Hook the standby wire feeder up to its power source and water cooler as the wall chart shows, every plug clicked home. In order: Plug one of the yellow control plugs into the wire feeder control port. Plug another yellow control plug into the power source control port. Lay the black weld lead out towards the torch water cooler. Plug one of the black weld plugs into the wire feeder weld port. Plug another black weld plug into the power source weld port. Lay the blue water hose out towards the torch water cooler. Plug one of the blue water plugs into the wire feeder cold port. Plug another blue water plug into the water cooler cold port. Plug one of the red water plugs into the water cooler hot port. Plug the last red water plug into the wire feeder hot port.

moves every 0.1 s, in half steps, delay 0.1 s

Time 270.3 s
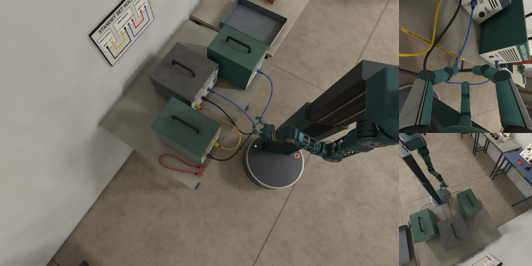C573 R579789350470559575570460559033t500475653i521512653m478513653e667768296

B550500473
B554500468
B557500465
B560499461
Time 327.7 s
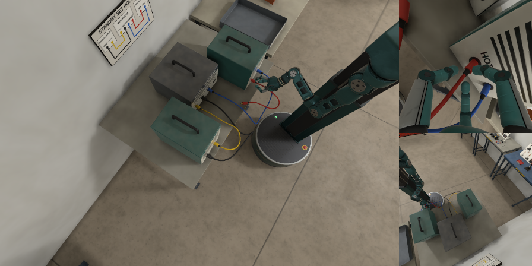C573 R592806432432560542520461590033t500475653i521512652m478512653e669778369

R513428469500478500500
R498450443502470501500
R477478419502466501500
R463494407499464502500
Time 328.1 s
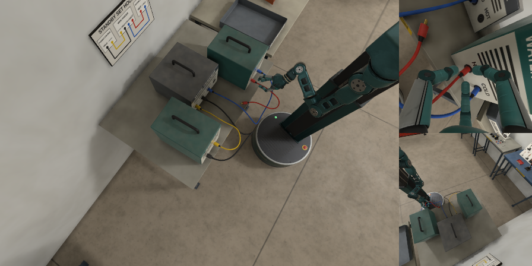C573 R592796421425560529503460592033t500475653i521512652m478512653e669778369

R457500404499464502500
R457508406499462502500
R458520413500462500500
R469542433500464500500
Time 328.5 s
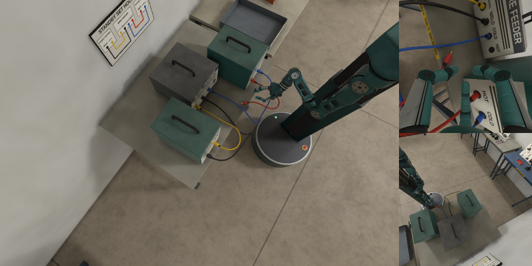C573 R583798401420559509480460589033t500475653i521512652m478512653e669778368

R478562454499468502500
R490568476499476502500
R496558494500484500500
R500534500
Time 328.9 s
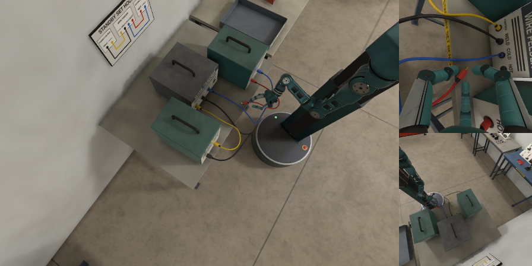C573 R580811394419559493463460584033t500475653i521512652m478512653e668778368

R502512501500498500500
R502502501
hold
R497500503
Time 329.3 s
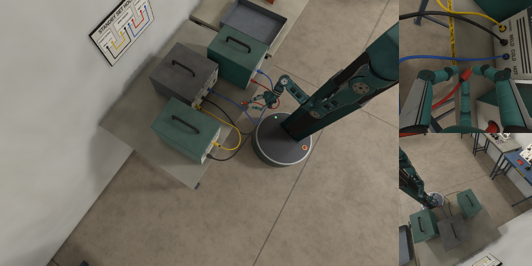C573 R580812394419559493463459584033t500475653i521512652m478512653e668778368

R481500514
R467504527
R461514531
R464524528
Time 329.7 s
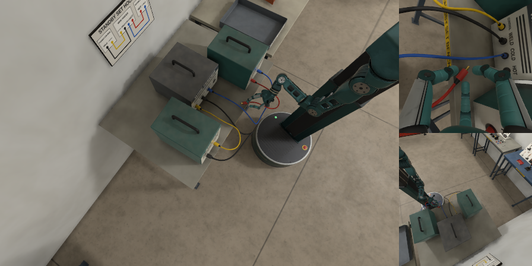C573 R573814399419559493463460584033t500475653i521512652m478512653e663777373

R477530519
R490534509
R499532502
R500526500t500503500i498499500m503499500
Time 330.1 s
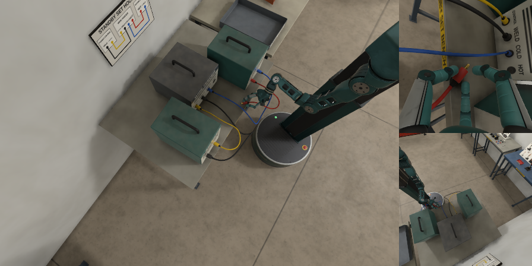C573 R571820401419559493463460584033t500475653i521512652m478512653e660776376

R500516500t500509500i493496500m507496500
R500508500t500512500i490494500m511494500
R500508500t500503499i494497498m506497498
R500508500t500506495i490494494m511494493
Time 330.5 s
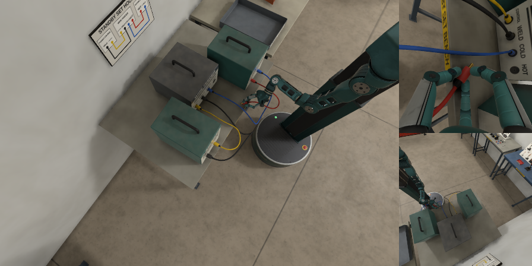C573 R571822401419558493464459584020t500482653i515509653m483510654e660776376

Rt500511492i486492490m517490488
Ri487492492m516491490
Rt500511496m514491492
Rt500510496
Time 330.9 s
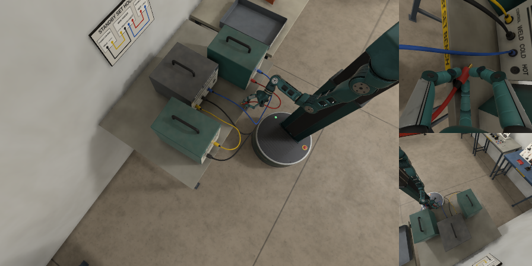C573 R571822401419558493464459584018t500482651i514508651m484509651e660776376

hold
hold
R503502499
R501486498501504498500
R496466498503510497500
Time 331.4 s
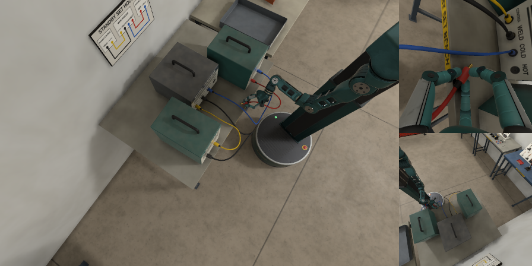C573 R571820401419559495465459584018t500482651i514508651m485509651e660776375

R483444504506520496500t500509496i490494494m511492494
R470438509507528494500t500507497i493495496m508493496
R453448515509532493500i493495496m508493496
R439462522509536493500i493495496m508493496
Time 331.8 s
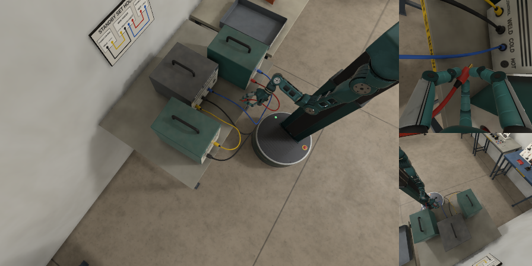C573 R565810403422562511478456587019t500482651i515508651m484509652e659776374

R429474529509536493500i493495496m509493495
R427482535509536493500t500508496i492495495m510492494
R425490540509536493500t500510495i491494494m511491493
R424496547509538493500t500511495i489493494m513490493
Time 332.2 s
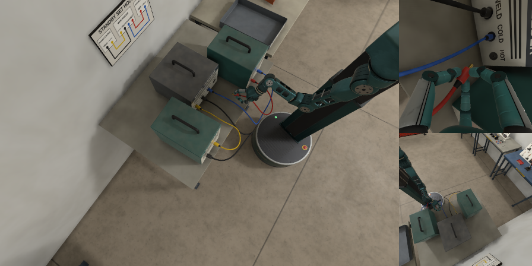C573 R551806411432564535499451587019t500482651i515508651m484509651e647773377

R421502554509536493500i488492493m513489492
R419506559509534493500i488492493m513489492
R425512560509528495500i489492493m513489492
R433516557506520496500i489492493m512489492
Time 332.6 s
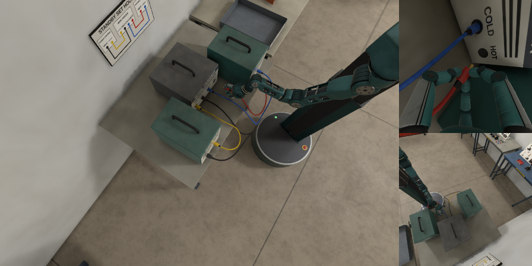C573 R535808424446564554517445582018t500482651i514508651m485509651e630765382

R448514546503512497500i489492494m512489493
R463508532i489492494m512489493
R482506516500502500500t500512495i489492494m512489493
Rt500510496i491493495m509490495
